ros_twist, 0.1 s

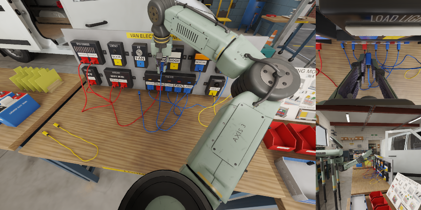R 776 70 238, 25 0 -97, -1 -100 0, 13. Base. Head 8 46. Camera 236 12 531, 69 10 -72, 15 -99 0

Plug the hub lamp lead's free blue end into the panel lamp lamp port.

twist: {linear: {x: 0.062, y: 0.002, z: 0.000}, angular: {x: 0.00, y: 0.00, z: 0.00}}
gripper: {position: 0.000}
cmd_vel: {linear: {x: 0.000, y: 0.000}, angular: {z: 0.00}}
head: {pan: 0.00, tilt: 0.00}
